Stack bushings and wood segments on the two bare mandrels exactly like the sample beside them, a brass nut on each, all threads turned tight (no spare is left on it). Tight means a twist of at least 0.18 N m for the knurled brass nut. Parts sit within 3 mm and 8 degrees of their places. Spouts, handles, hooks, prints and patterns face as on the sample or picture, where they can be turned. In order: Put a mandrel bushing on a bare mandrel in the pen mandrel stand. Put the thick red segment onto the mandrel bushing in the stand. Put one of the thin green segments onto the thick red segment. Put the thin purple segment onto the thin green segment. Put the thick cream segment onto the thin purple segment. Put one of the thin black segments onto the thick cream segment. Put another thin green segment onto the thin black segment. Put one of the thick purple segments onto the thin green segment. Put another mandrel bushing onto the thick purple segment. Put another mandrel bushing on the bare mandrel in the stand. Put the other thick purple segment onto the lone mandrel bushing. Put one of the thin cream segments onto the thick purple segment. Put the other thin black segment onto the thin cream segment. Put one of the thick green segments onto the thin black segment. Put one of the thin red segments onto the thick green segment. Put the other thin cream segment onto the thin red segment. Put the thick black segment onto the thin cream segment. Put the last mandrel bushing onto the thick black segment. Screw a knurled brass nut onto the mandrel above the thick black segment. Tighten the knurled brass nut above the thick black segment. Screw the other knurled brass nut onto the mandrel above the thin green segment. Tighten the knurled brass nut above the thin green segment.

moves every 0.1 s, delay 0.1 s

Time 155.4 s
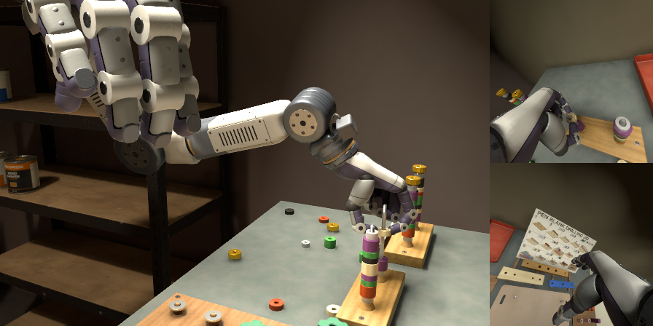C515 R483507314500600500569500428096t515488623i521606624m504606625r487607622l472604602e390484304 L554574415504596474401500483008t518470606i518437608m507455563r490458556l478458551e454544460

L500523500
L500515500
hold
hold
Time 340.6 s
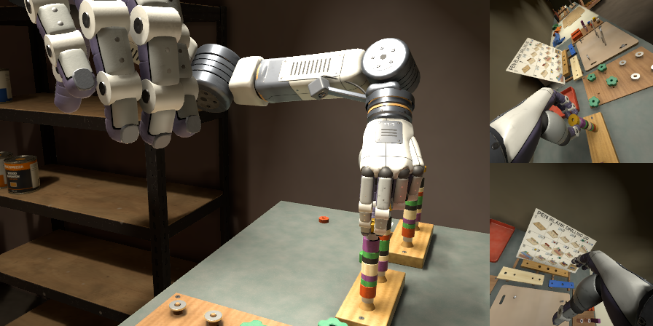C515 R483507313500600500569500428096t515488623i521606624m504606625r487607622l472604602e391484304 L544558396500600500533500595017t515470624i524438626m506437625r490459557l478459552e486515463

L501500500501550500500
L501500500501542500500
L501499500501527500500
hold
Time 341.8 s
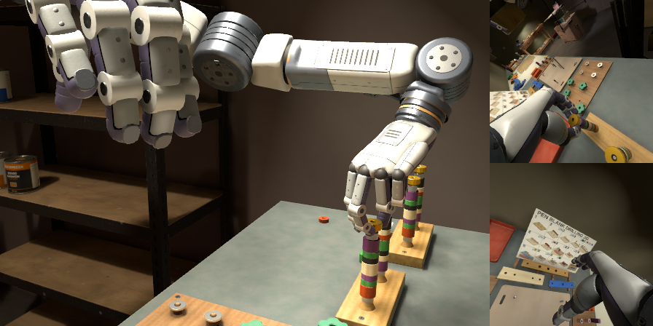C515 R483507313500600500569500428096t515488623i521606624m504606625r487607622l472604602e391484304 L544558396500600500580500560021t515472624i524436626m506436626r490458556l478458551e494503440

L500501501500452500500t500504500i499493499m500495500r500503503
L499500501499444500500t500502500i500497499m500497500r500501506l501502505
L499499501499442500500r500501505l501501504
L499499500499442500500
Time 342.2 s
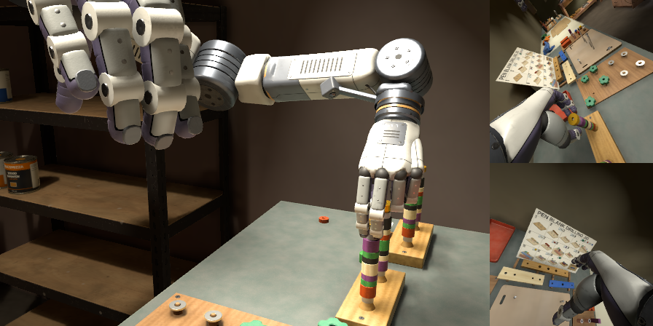C515 R483507314500600500569500428096t515488623i521606624m504606625r487607622l472604602e391484304 L544558396500600501529499596031t515476624i524430625m506431625r490460560l478460554e488513458

L499499500499442500500i500501500r500500502l500500502
L498500498499444500500r500500502e474519525
L499500499499445500500r500500502l500500502e475524508
L499501499500444500500r500500502l500500502
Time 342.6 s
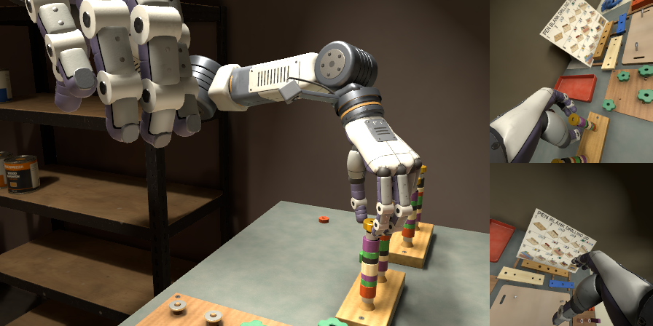C515 R483507314500600500569500428096t515488623i521606624m504606625r487607622l472604602e391484304 L543558396499600500455499589030t515476624i524431625m506431625r490460563l478460557e478520474

L500500499500442500500r500500502
L500500499500442500500r500500502l500500502
L500500499500442500500
L500501499501442500500
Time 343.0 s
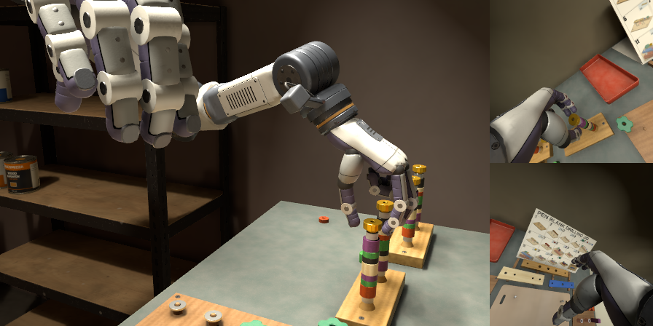C515 R483507314500600500569500428096t515488623i521606624m504606625r487607622l472604602e390484304 L544558396500600499405500532030t515476624i524431625m506431625r490460566l478460559e471530469

L500501498501442500500
L500501498501441501500
L500501498501442501500
L499501498502451501500
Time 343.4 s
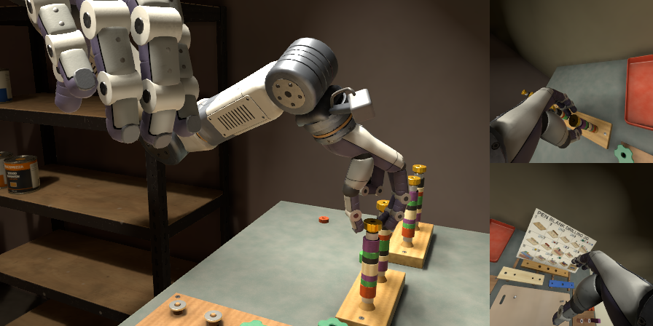C515 R483507313500600500569500428096t515488623i521606624m504606625r487607622l472604602e391484304 L544558396500600498410500456030t515476624i524431625m506431625r490460566l478460559e469536449

L499500498502462501500t500495500i500504500m500505500
L499500499501476501500
L499500500501487501500i500504500m500505500
L499500501501497501500t500496500i500504500m500505500
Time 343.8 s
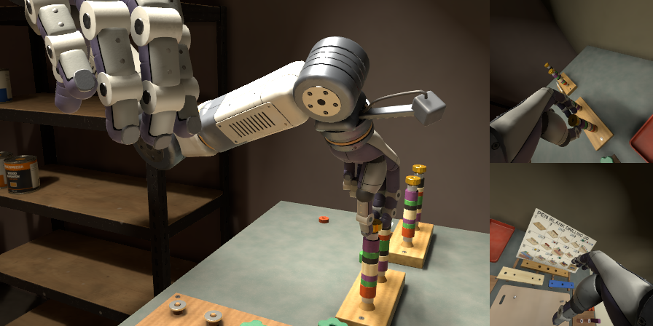C515 R483507313500600500569500428096t515488623i521606624m504606625r487607622l472604602e390484304 L544558395500600499440500420022t515472624i524434625m506435625r490460566l478460559e470534431

L500500500500505500500t500501500i500504500m500505500
L500500500500517500500i500505500m500501500
L499500500500529500500t500495499i499501500m500502499
L499500500500541500500t501488497i499502499m500504497r500500497l501500498
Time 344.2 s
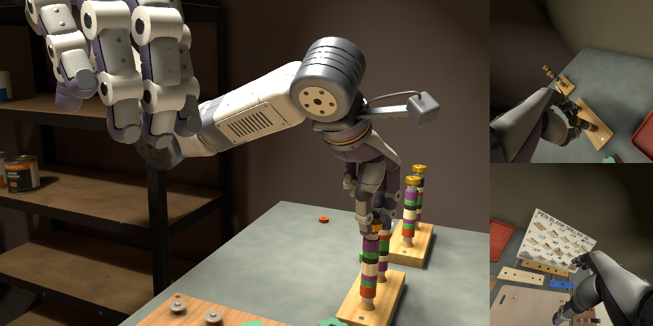C515 R483507313500600500569500428096t515488623i521606624m504606625r487607622l472604602e391484304 L544558396500600500430500428021t515473625i524437626m506437626r490460566l478460559e470534433

L499500500500549500500t501489497i499503498e497504553
L500500501500554500500t500492498i499505498m500505498r500500497l501500497
L500500501500555500500t500491498i499507498m500506498r500500497
L500499500499555500500t499489497m500507498r500500497l500500498
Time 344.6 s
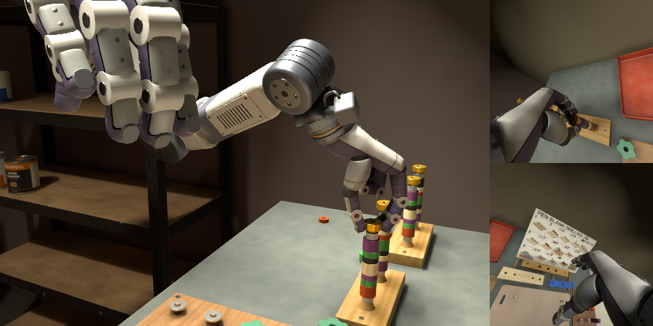C515 R483507313500600500569500428096t515488623i521606624m504606625r487607622l472604602e390484304 L544558396500600501401500487018t516470624i524436625m506437625r490460563l479460557e469536451

L500500500499556500500t499488497i499508498m500507498r500500497l500500498
L500499500499556500500r500500497l500499498
L500499501499555501500i499507498l500499498
L500500501499555501500r500499497l500499498
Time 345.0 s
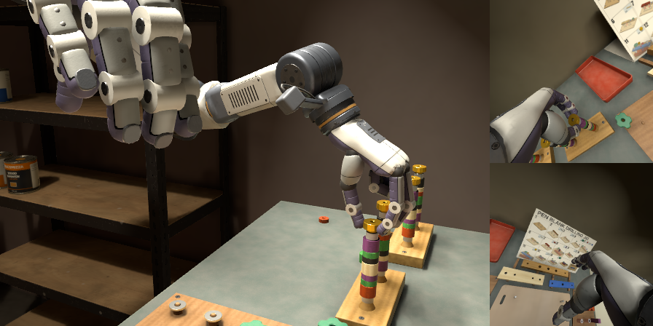C515 R483507314500600500569500428096t515488623i521606624m504606625r487607622l472604602e390484304 L544558396500600501419500558017t515469624i524437625m506437626r490460560l479460554e471529470

L500500501499555501500
L500500501499555500500m500508497l500499498e520483488
L501500500499555500500
L501500500499555501500r499499499
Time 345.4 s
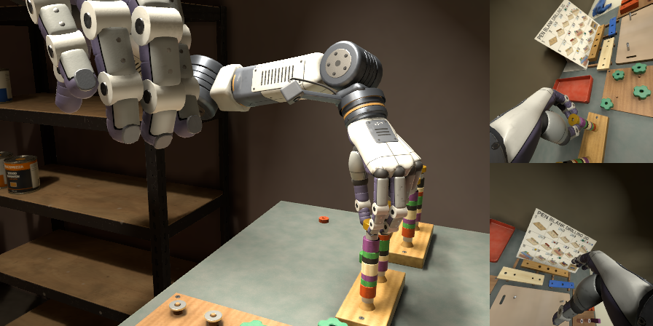C515 R483507313500600500569500428096t515488623i521606624m504606625r487607622l472604602e390484304 L544558396500600501480499598017t515469624i524437625m506437626r490459557l478459552e479520472

L501500500500555501500
L500500500500556500500
L500500500500555500500r500498499l500500499
L500499500500549500500
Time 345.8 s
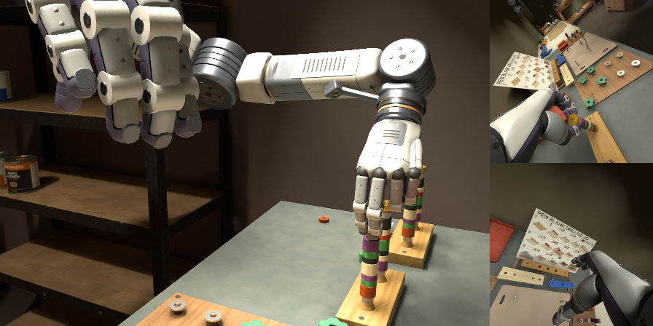C515 R483507313500600500569500428096t515488623i521606624m504606625r487607622l472604602e390484304 L544558396500600500552500585017t515470624i524437625m506437626r490458557l478458551e488512456

L500499500500541500500
L500499500500525500500
hold
hold
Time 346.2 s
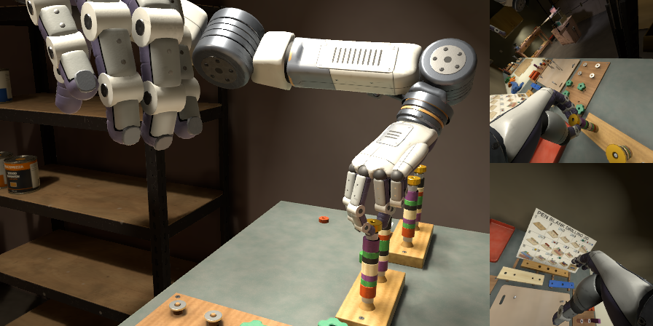C515 R483507313500600500569500428096t515488623i521606624m504606625r487607622l472604602e391484304 L544558396500600500585500552017t515470624i524437625m506438625r490457556l478458551e494502438

hold
L500500501500498500500t500493498i500503499m500504498
L500500501500496500500t500499500i500501500m500501500
L500500501500490500500t500502500i500498500m500498500
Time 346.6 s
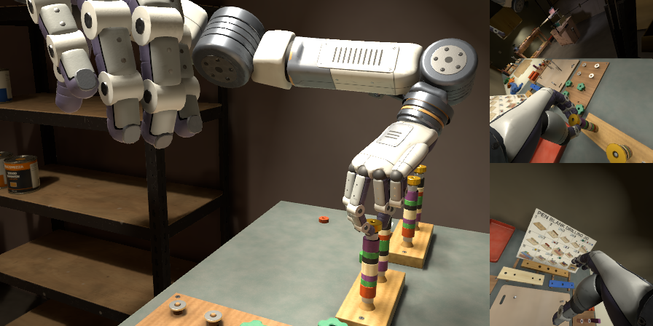C515 R483507313500600500569500428096t515488623i521606624m504606625r487607622l472604602e390484304 L544558396500600500585500553018t515470624i524437625m507437626r490457556l478458551e495501437

L500500501500482500500t500504500i500496500m500496500
L500501501500466500500t500505500i500494500m500494500r500501502l500501501
L500501501500452500500m500494500r500502504l500501504
L500500501500445500500t500502500i500498500m500497500r500503505l501502506
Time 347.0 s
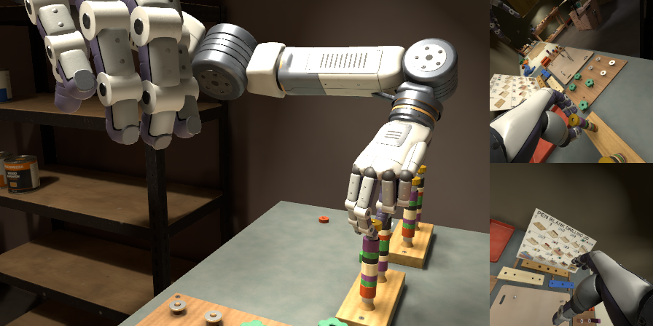C515 R483507313500600500569500428096t515488623i521606624m504606625r487607622l472604602e390484304 L544558396500600501563499578027t515475625i524432625m507432626r490457557l478459551e492507446

L499499501499443500500r500501506l501500504
L499499500499442500500l500500502
L499499499499442500500r500500504l500500502
L499499499499444499500r500500502
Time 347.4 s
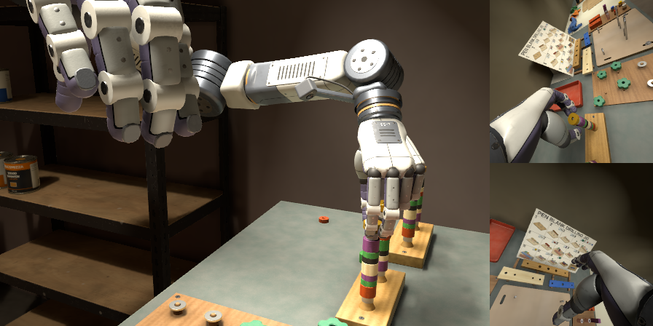C515 R483507314500600500569500428096t515488623i521606624m504606625r487607622l472604602e390484304 L544558396499600501490499600030t515476624i524431625m507430626r490459563l478460556e482518467

L499500499499445499500r500500502
L499500499500444500500r500500502l500500501e483519501
L499500498499443500500
L500501498500441500500l501500501
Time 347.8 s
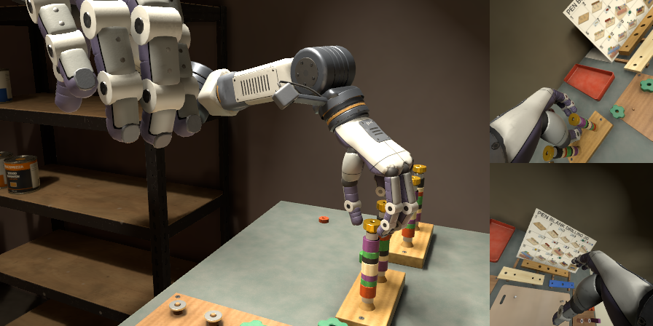C515 R483507314500600500569500428096t515488623i521606624m504606625r487607622l472604602e390484304 L544558396500600500425500566030t515476624i524431625m507430626r490459566l478460558e475523475

L500500499500441500500
L500500499500441500500
L500501499501442501500l500501501
L500501499501442501500
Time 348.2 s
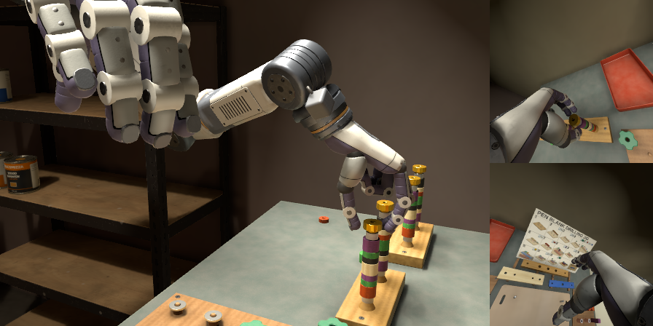C515 R483507313500600500569500428096t515488623i521606624m504606625r487607622l472604602e391484304 L544558396501600499400500493030t515476624i524431625m507430626r490459566l479460559e470533461

L500501498501443501500
L499501498501450501500
L499500498501461501500t500495500i500504500m500506500
L499500499501475501500i500505500
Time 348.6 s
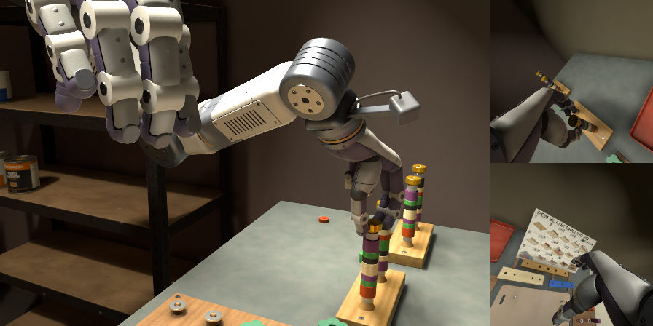C515 R483507313500600500569500428096t515488623i521606624m504606625r487607622l472604602e391484304 L544558396501600499429500430030t515476624i524431625m507430626r490460566l478461559e470535439

L499500500501487501500t500495500m500506500
L499500500501498501500t500495500i500505500m500506499
L499500500500505500500t500501500i500505500m500501499e502500507
L500500500500517500500t500499499i500501500m500502499
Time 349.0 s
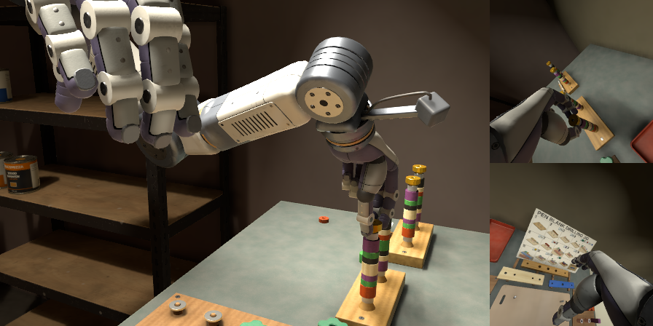C515 R483507313500600500569500428096t515488623i521606624m504606625r487607622l472604602e390484304 L544558396500600500440500420020t515471625i524436626m507436626r490460566l478461559e471533431

L500501500500529500500t500494498i499502499m500504498r500500499
L500500500500541500500t500488497i499504498m499506498r500500497l501500498
L499500500500549500500
L499500501500554500500i499504499r500500497l501499497e499497557
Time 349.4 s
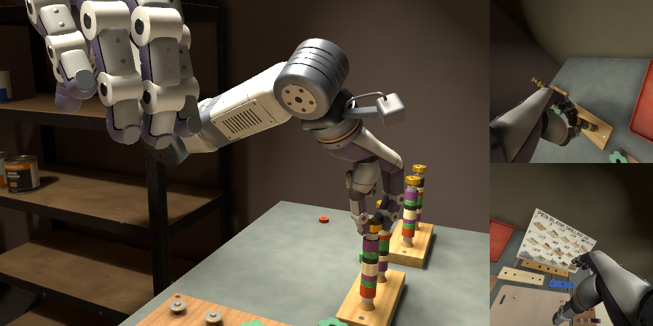C515 R483507313500600500569500428096t515488623i521606624m504606625r487607622l472604602e390484304 L544558396500600500412500452018t516470624i524437625m506437625r490460565l479461559e471535442

L500500501500555500500t500490497i499505499m500506498r500500497l501500497
L500500501499555500500t499489497r500500497
L500500501499555500500t499488497i499507498m500507498r500500497l500500498
L500499501499555501500r500500497l500500498
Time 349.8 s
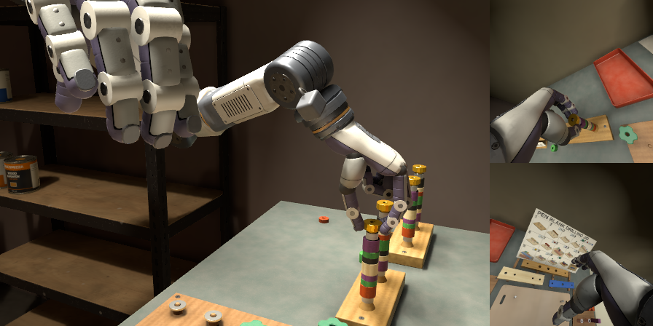C515 R483507314500600500569500428096t515488623i521606624m504606625r487607622l472604602e390484304 L544558396500600501403500524017t516469624i524437625m506437625r490460561l479461555e471532464

L500500501499555501500l500500498
L500500500499555500500r500499497l500499498
L501500501499554500500
L501500501499555501500e519485486
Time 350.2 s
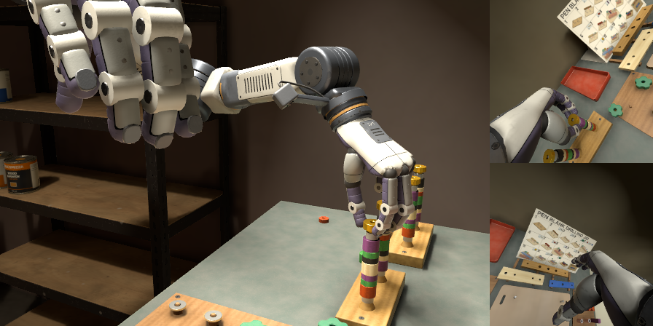C515 R483507314500600500569500428096t515488623i521606624m504606625r487607622l472604602e390484304 L544558396500600501445500583017t516469624i524437625m506437626r490459558l479460553e476522476

L501500501500555501500t499488496r499499498l500499499
L501500500500555500500
L501500500499554500500
L500499500499549501500t498489497r500498499l500499499
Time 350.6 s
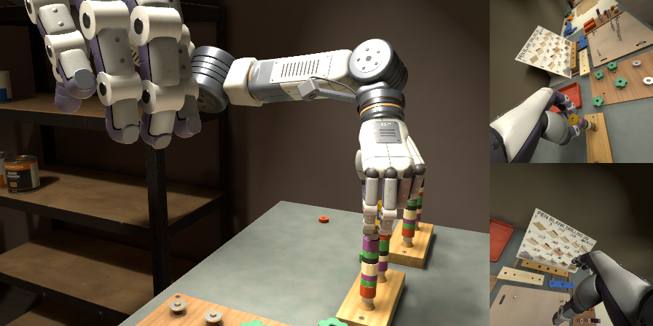C515 R483507313500600500569500428096t515488623i521606624m504606625r487607622l472604602e390484304 L544558396500600501515499599017t517469624i524436625m505438625r490458556l478459552e484516467

L499499500500541500500t495489497m501505498
L498499500500526500500
hold
L499499501501503500500
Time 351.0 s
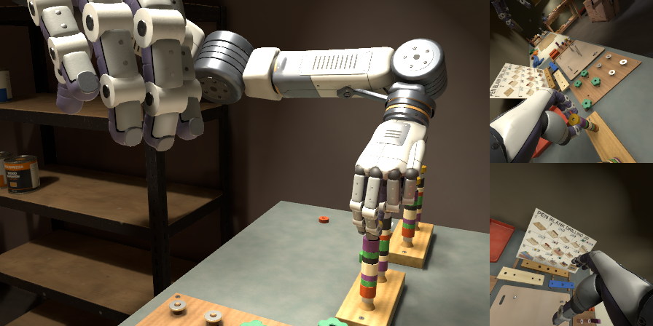C515 R483507313500600500569500428096t515488623i521606624m504606625r487607622l472604602e391484304 L544558396500600499559501581017t517470624i524437625m506439625r490457556l478458551e491510452

hold
hold
L500500501500506500500t496484495i499508497m500506497
L500500502500512500500t498475491i498512496m500510495r500500501l500500501
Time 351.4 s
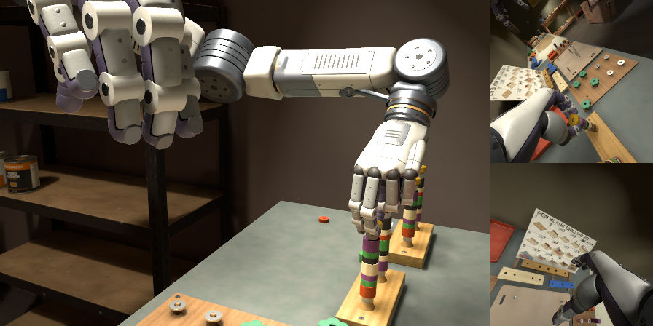C515 R483507313500600500569500428096t515488623i521606624m504606625r487607622l472604602e391484304 L544558396500600500560500580017t517470624i524437625m506439625r490457556l478458551e491509451

L500501501500517500500t498473489i498514495m500512494
L500500501501519500500m500512495
L499500501501521500500t496474490r500500499l501500500
L498500502501520500500t500475490i497515495m500510496
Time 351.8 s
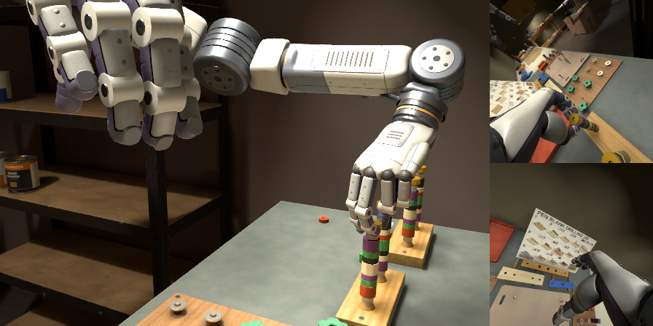C515 R483507313500600500569500428096t515488623i521606624m504606625r487607622l472604602e390484304 L545558395500600500576500565015t514468624i525436625m506440624r490457557l478458552e493505443

L498500503500513500500
L498500503500506500500
Lt508477491i497516494m499505497
hold
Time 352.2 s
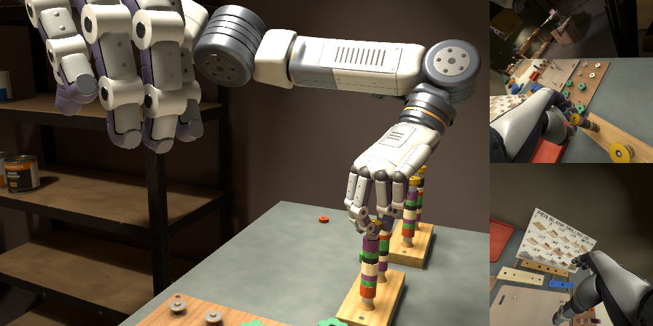C515 R483507313500600500569500428096t515488623i521606624m504606625r487607622l472604602e390484304 L544558395499600499585501552010t507465622i524437625m506443624r490457556l478458551e495501436

Lt513479493i497519493m499507497
L499500504t507490497i499510497m500503499
L500500501t500501500i501500500m501499501
L501500499t500503500i500497500m501496501
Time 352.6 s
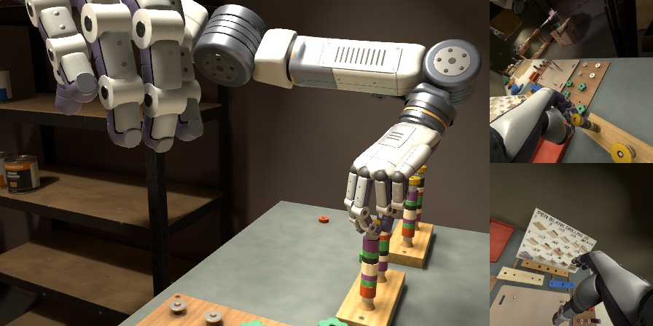C515 R483507313500600500569500428096t515488623i521606624m504606625r487607622l472604602e390484304 L544558394499600499586501552006t505462621i524438625m505446623r490457556l478458551e495500436

L501500499501499499500t500504500i499495500m501494501
Lt503510501i500491500m500487501r500501502l500501501
L500501501500498500500t507512502i500493500m500486501r500503503l500502505
L500500502500495500500t508509502i500497500m500491501r500501505l500501503
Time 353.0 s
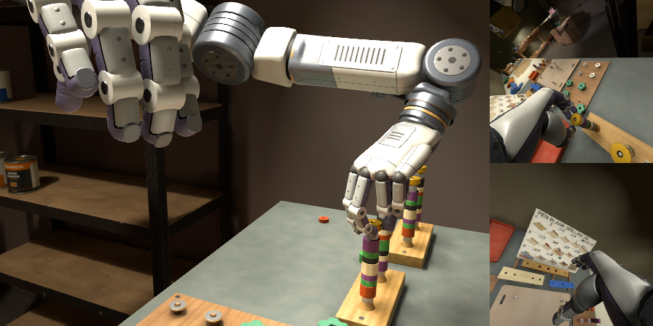C515 R483507314500600500569500428096t515488623i521606624m504606625r487607622l472604602e391484304 L544558394500600500585500553021t506470622i524431625m506436624r490458557l478459552e495500435

L500500503500492500500t506504502r500501503l501502504
L499500504500487500500t504501501r500499505l501502503
L499500504500483500500r500501505
L499500503500475500500r500501505l500500502
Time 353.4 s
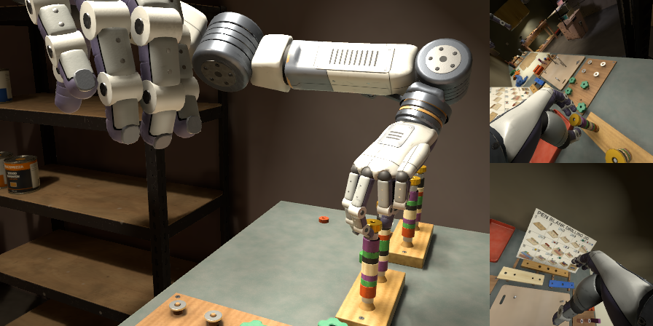C515 R483507313500600500569500428096t515488623i521606624m504606625r487607622l472604602e391484304 L544558395500600500577500563031t514476624i524429625m506430625r490459562l479461557e494503440

L500500502500465500500l500500502
L499500502500459500500t501501500
L499500501499457500500
L499499501499462500500
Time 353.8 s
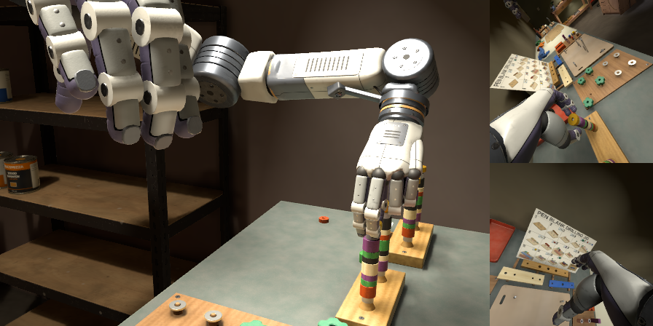C515 R483507313500600500569500428096t515488623i521606624m504606625r487607622l472604602e391484304 L544558396500600501541499591032t515476624i524429625m506430625r490460566l479462559e489512455

L499499500499470500500l500499501e487508530
L500500499499481500500
L500501499
hold
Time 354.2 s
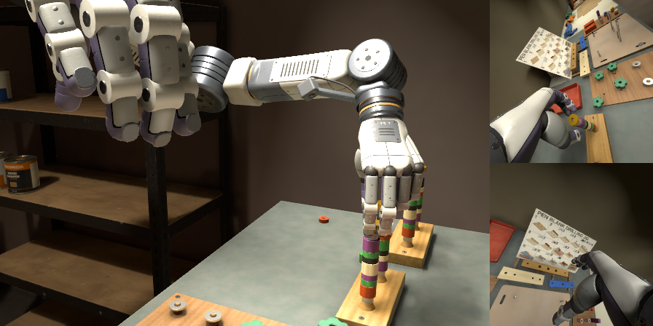C515 R483507314500600500569500428096t515488623i521606624m504606625r487607622l472604602e391484304 L544558396500600499505501600032t515477624i524429625m506430625r490460566l478461560e484516467

hold
hold
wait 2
L500501500501500500500
hold
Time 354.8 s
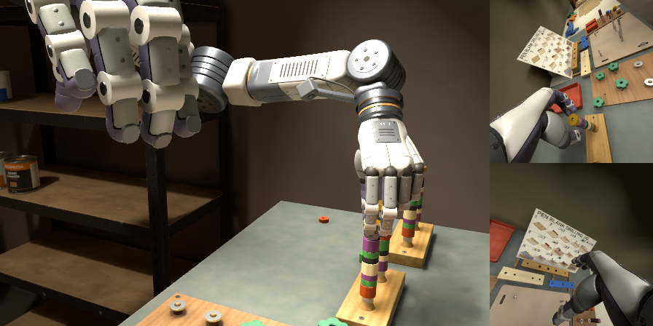C515 R483507313500600500569500428096t515488623i521606624m504606625r487607622l472604602e390484304 L544558396500600499505501600032t515477624i524429625m506430625r490460566l478461560e483516468

L500501500
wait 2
Lt500489500i500511500m500511500
L500500499
L500500499500506500500t500489500i500512500m500511500
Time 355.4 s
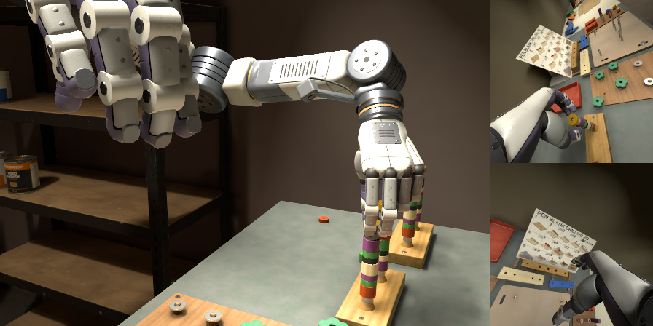C515 R483507313500600500569500428096t515488623i521606624m504606625r487607622l472604602e391484304 L544558396500600500505500600029t515475624i524431625m507432625r490460566l478461560e483516468

L500500500500513500500t500497498i499501499m500502498l501500499
L500500501500520500500t501485494i498505497m499505496r500500497l501500497
L500500501500524500500t502476490i498509495m499509494
L500500500500524500500t501478492i498510496r500500497
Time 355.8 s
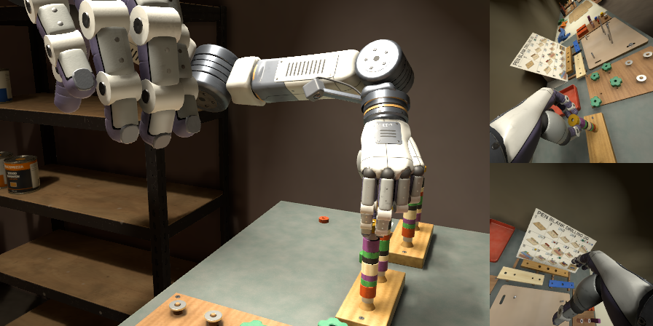C515 R483507313500600500569500428096t515488623i521606624m504606625r487607622l472604602e390484304 L544558396500600500520500598019t516470624i524436625m506436625r490460566l479461559e485515464

L500499499500524500500t499479493i498512497m500512496r500500497l500500497
L500499499500522500500t498477491i498513496m500513495r500500497
L500499499500521500500t497473489i498515495m500514494r500500497
L500499500500518500500t498469487i498516494m500514494r500500497l501499498
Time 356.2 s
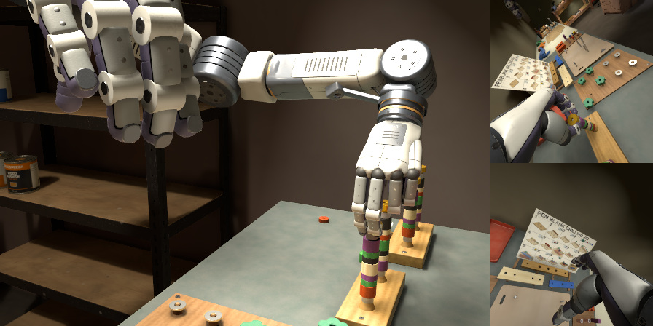C515 R483507314500600500569500428096t515488623i521606624m504606625r487607622l472604602e391484304 L544558396500600500550500587016t519468624i523437625m506438625r490460561l479461555e490511455

L499499500500516500500t497469487l501499498
L499499500501513500500m500512494r500499497l500499498
L499500501501511500500t495470486l500500498
L499500501500509500500
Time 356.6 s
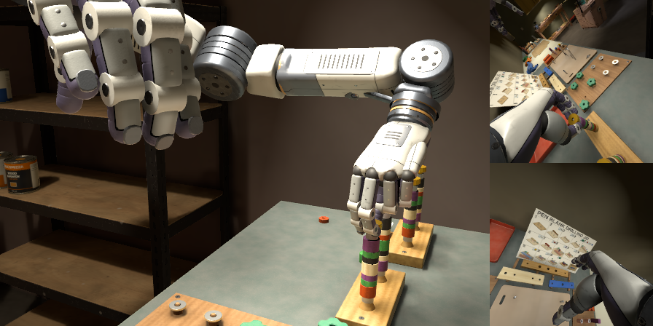C515 R483507313500600500569500428096t515488623i521606624m504606625r487607622l472604602e391484304 L544558396500600500567500574015t521468624i524437625m505439624r491460558l479460553e492507448

L499499501500506500500t493470486r499499499l500499499
L499499500500503500500
hold
L499499500500501500500t492471487m501513494r500498499l500499499
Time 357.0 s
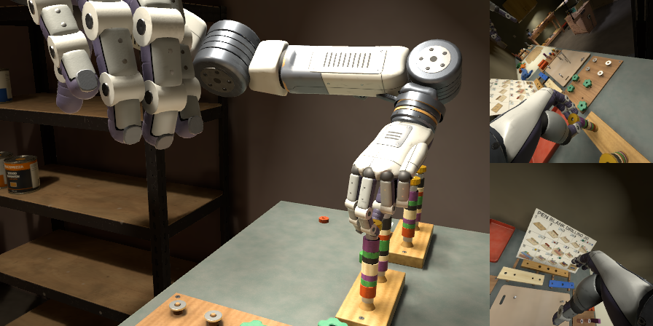C515 R483507313500600500569500428096t515488623i521606624m504606625r487607622l472604602e391484304 L544558396500600500573500568014t521467623i525437625m505439624r490459557l478459551e493506445

hold
Lt491471487
hold
Lt490471486
L499499500500502500500t491466482i496519492m500515492
L499500500500504500500t491464481m500516492
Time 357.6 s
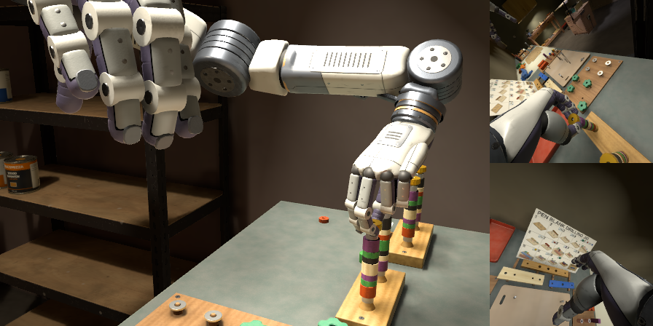C515 R483507313500600500569500428096t515488623i521606624m504606625r487607622l472604602e391484304 L544558396500600500573500568014t520467624i525437625m505439624r490457556l478458551e493506444

L499500500500506500500i496520492
L499499500500507500500
L499499500500507500500t490464481
L501499498500505499500t491465481i497517493m499519491
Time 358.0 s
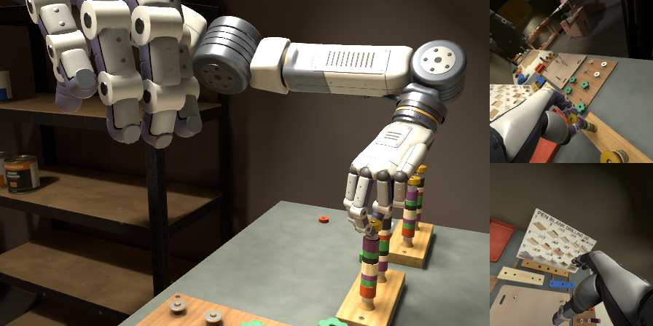C515 R483507314500600500569500428096t515488623i521606624m504606625r487607622l472604602e391484304 L544558396499600500578500563014t518467623i524439625m506436625r490457556l478458551e494504442

L502500497500504500500
hold
L502499496t493466482i497514494m501522489
hold
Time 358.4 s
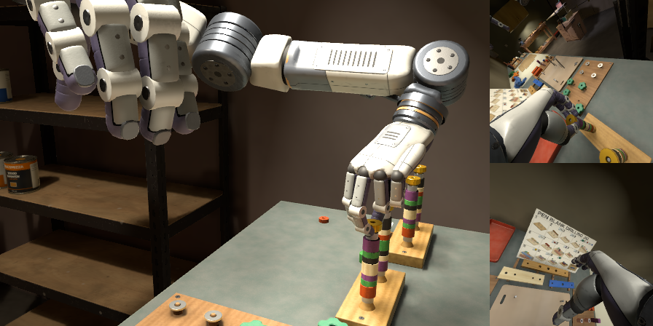C515 R483506314500600500569500428096t515488623i521606624m504606625r487607622l472604602e391484304 L543558397499600500580501559011t516465623i524442624m502436625r490457556l478458551e494503440

hold
Lt498475489i498509496m503520490
Lt497491497i500503499m502506498
Lt500501500i500499500m500499500
Lt499503500i500497500m499497500
Lt499504500i500495500m499495500
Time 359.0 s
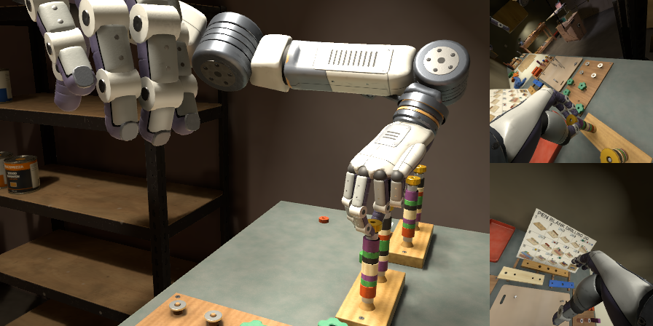C515 R483507314500600500569500428096t515488623i521606624m504606625r487607622l472604602e390484304 L544558397499600500581501559015t518468623i524440624m502435625r490457556l478458551e494503440

Lt497509500i500492500m502492500r500502504l500502503
Lt497508500i499491501m503496500r500501504l500501503
Lt498507500m503499500r500502507l501502506
Lt499502501i500497501m502501500l500501503
